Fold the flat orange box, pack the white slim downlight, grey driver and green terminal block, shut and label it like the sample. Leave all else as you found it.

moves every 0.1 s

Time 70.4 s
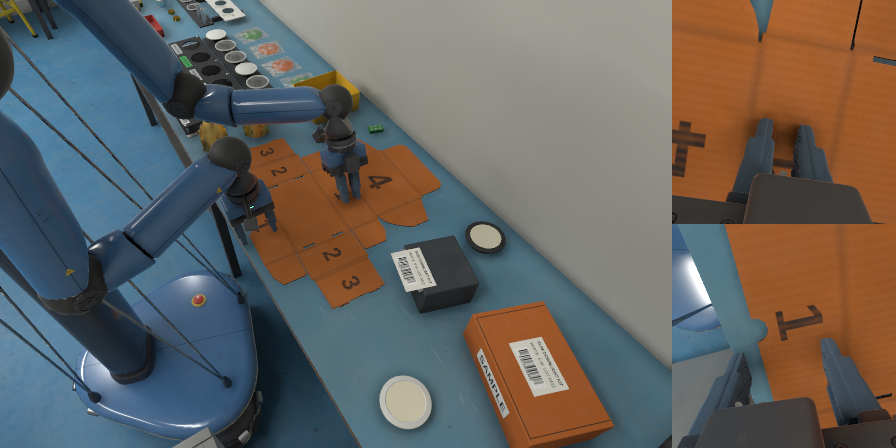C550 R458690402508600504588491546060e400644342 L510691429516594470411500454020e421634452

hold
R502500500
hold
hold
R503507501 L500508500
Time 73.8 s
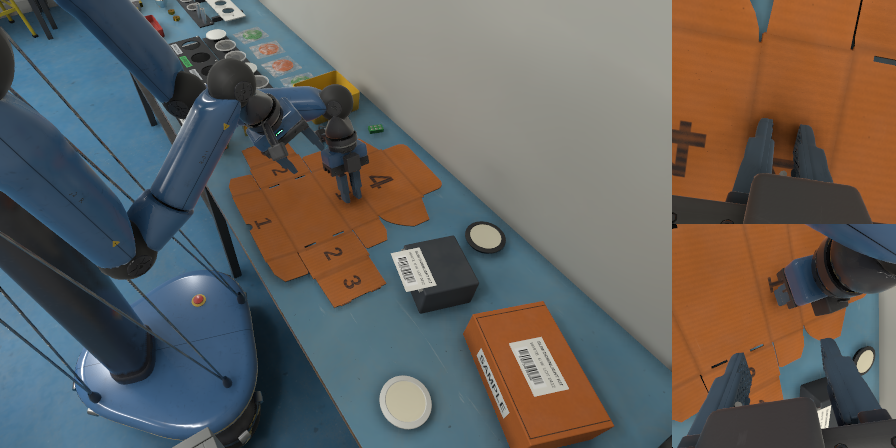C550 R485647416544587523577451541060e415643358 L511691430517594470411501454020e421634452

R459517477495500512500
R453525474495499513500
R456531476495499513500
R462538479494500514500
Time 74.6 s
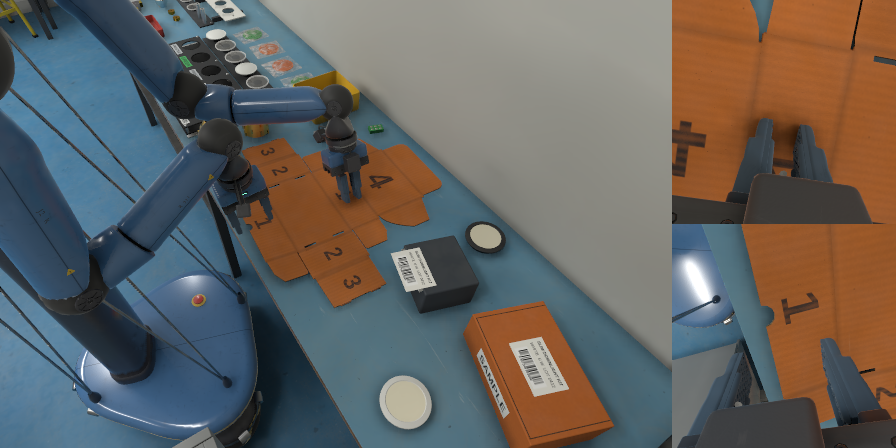C550 R457682401508600504588491547060e400644342 L511691430517594470411501454020e421634452

R509541504
R509530504500500500500
R506520503
R503509501
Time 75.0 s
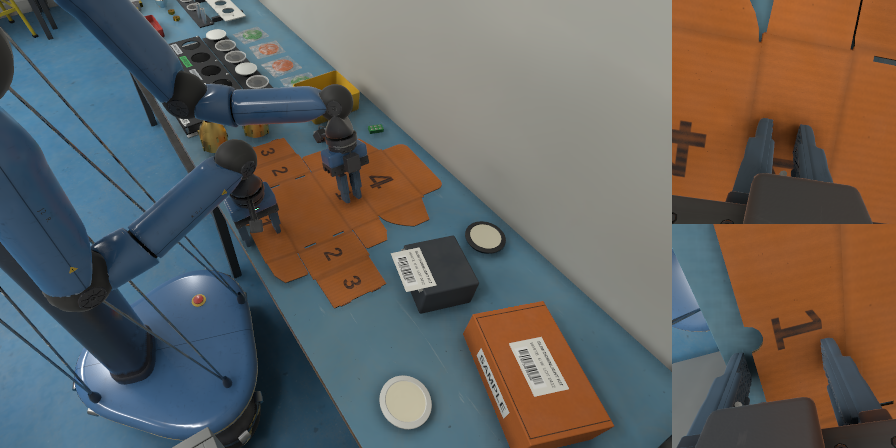C550 R460692403507600504588492547061e401644343 L510691430517594470411501454020e421634452

R503507501
R507507503
R511506505
R512503506
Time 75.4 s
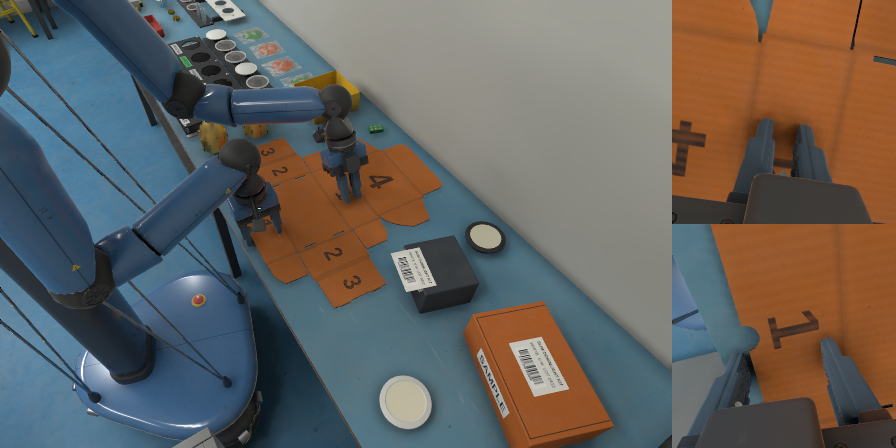C550 R460692403505600503588494547061e402644345 L510691430517594470411502454019e421634452

R511498505502501496500
R507492503503500495500
R506484503503500494500
R508473505504500492500
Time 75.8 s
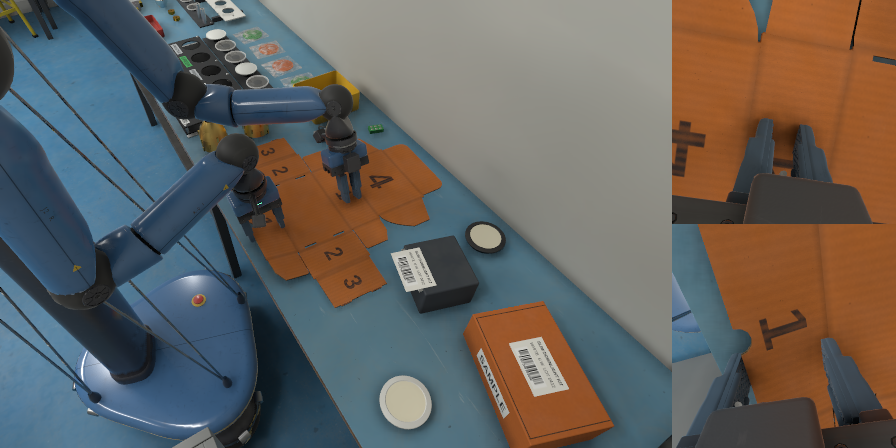C550 R462687404511599505588488547061e402644345 L511691430517594470411501454019e421634452

R511463506506500489500
R515457508507500487500
R518455510507500487500
R522456512507500488500
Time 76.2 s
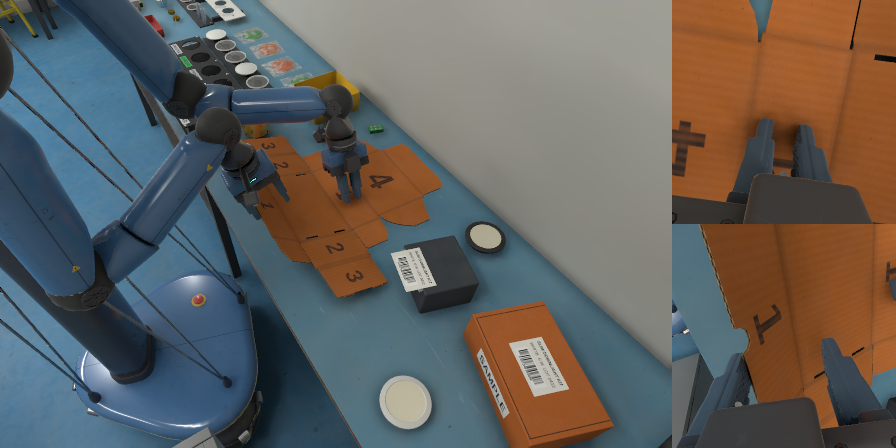C550 R468669407528595514584469545061e402644344 L511691430517594470411501454019e421634452

R526458513507500488500
R528460514508500486500
R529462515508500485500
R533467517
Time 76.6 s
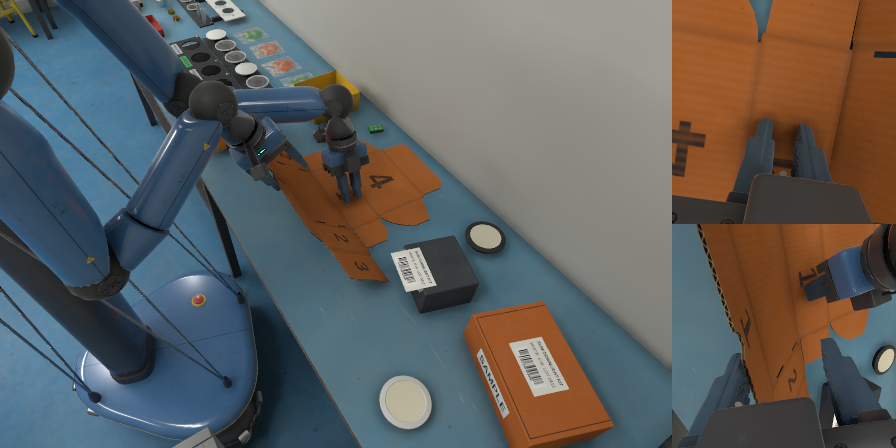C550 R478654412544587523577451541061e406644349 L511691430517594470411501454019e421634452

R534474518501500499500
R523485512
R509495505
hold
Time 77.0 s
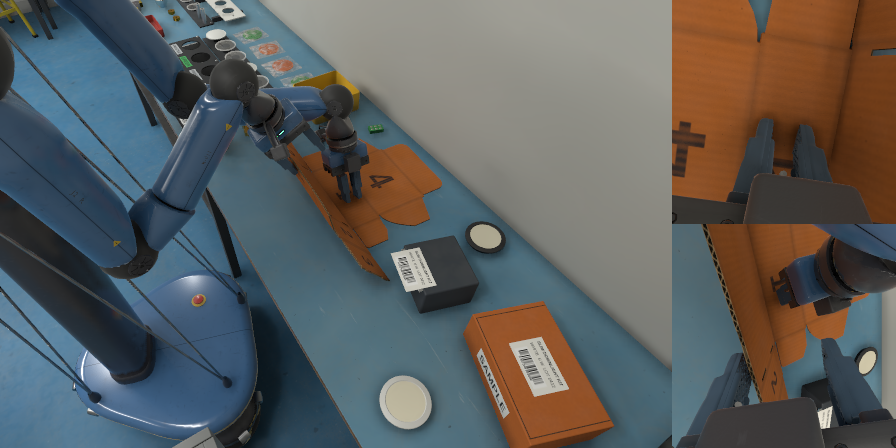C550 R487647417544587523577451541061e416643358 L511691430517594470411501454019e421634452

hold
hold
R486512492501500498500
R469527483502500496500
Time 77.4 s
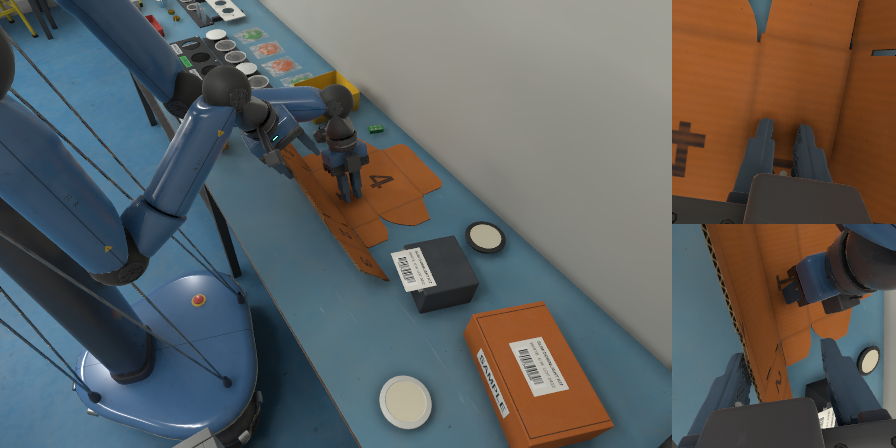C550 R484649416545586524576450541060e412644355 L511691430517594470411501454019e421634452

R463537479502500496500
R466540480502500497500 L495506499500500501480
R471545484502500497500 L486490504500500502500
R476549487502500496500 L476471510500500503500
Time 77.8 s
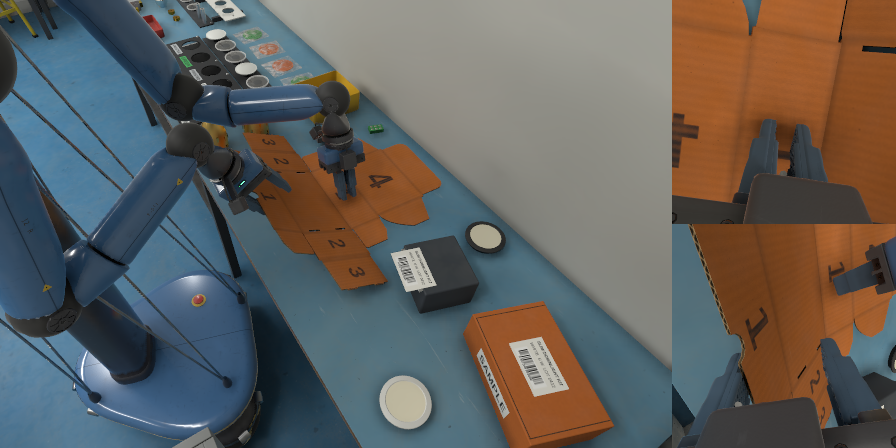C550 R468669407550583526573444539060e393642332 L507687431515594470411499454007e419636452

R482551491502499496500 L468465518499499505500
R487549494502499497500 L459475523499499508500
R493530497 L455495518500500506500
R498510499 L457513510500500503500
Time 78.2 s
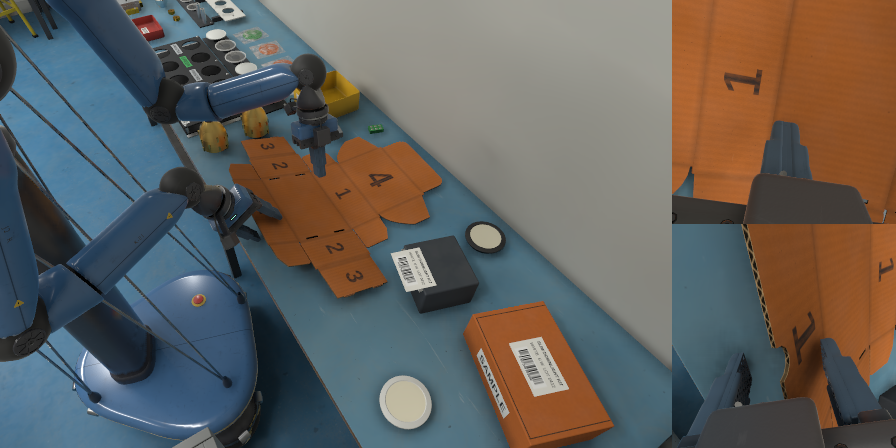C550 R464686405553580528570440538060e388638322 L489680438508595469412492453000e409640455

R500501500500500500500 L470525504
L486528500
L495522498
R502498500 L499513499
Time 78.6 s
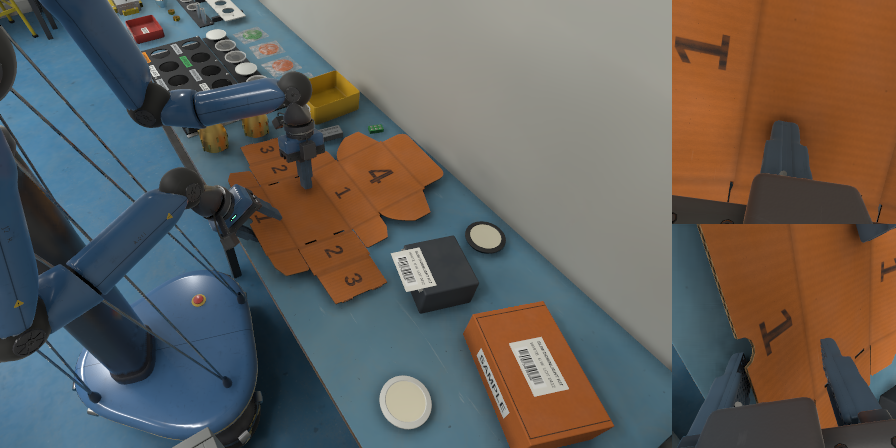C550 R464686404553580528570440538060e388638321 L483690438507595469412491453000e399642455

R507489504498500504500 L500509500
R514480508497500507500 L500509500
R522476513496500507500
R529479517496500507500 L499509500
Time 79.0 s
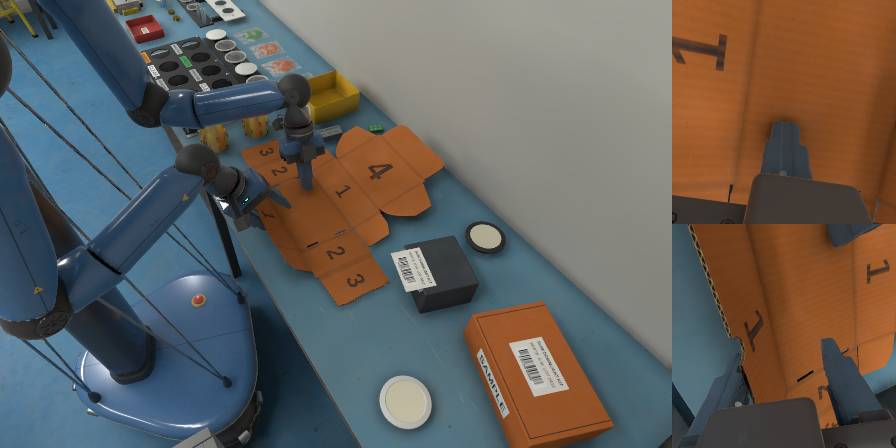C550 R470678408545586524575449541061e392641331 L483691438508595470412493453000e400642455

R534487519497501507500 L499509500
R536497519497501506500
R534508519497500505500
R531517517498500504500
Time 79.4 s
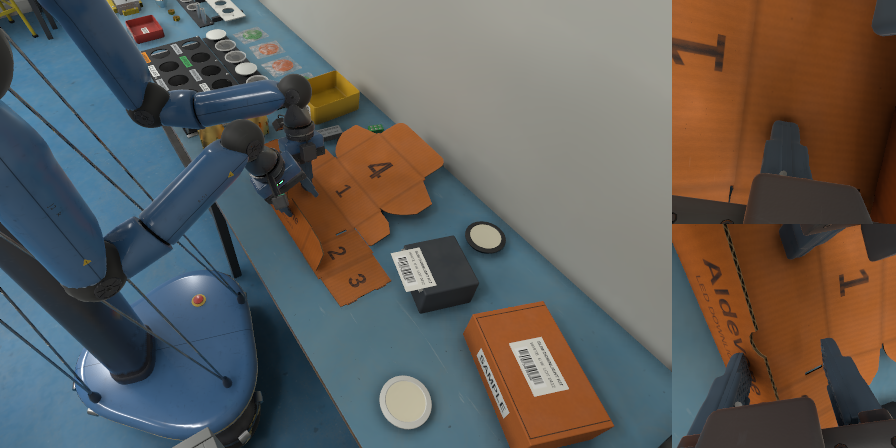C550 R484678415537591520580458543061e405644348 L484691438508595469412493453000e399642455

R524521512499500503500
R516522508
R510520505
R509521504 L499505501
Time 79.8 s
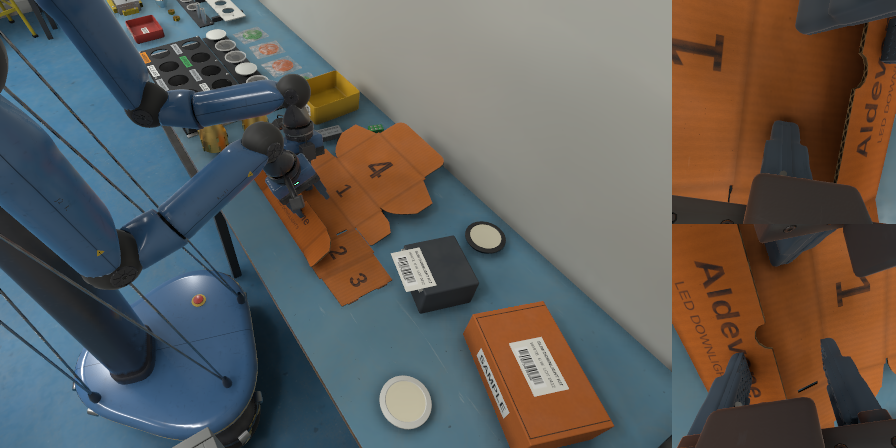C550 R488682418534592519581461544060e411644354 L483691438509595470412494453000e400642455

R508523503 L502485506
R508524503 L506463513498499502540
R507524502 L508452521495494501540
L504455528491488502540
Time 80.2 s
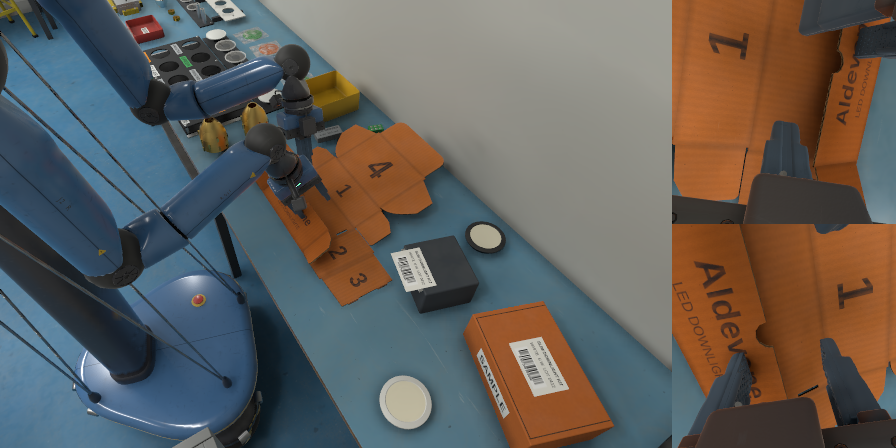C550 R488683418533592519581462544060e412644354 L484675445510593466415490448000e402641456

L502461531485481501540
L502469531482477500540
R506521502 L510477530481477503540
R506521502501501497500 L521483529482479506527
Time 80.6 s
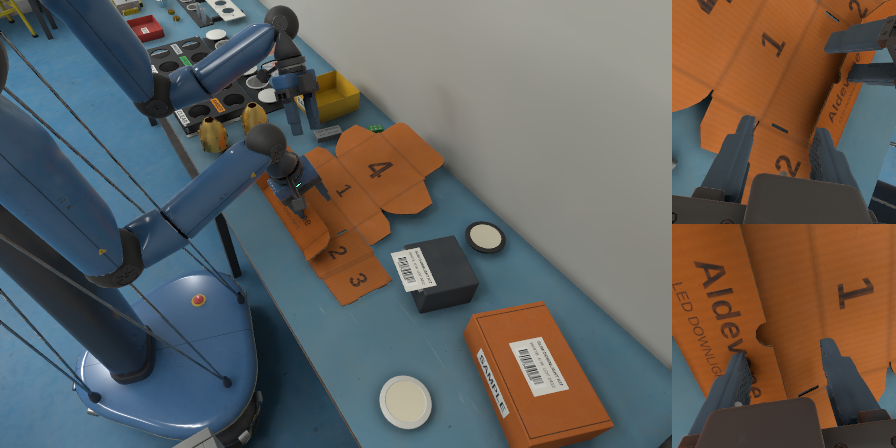C550 R489684418533592519581462544060e412644354 L485661458522582448437471428055e402641462

L535489530484483508500
L546493532486486509500
R506520502 L552496532488488507500
L552499530490488504500
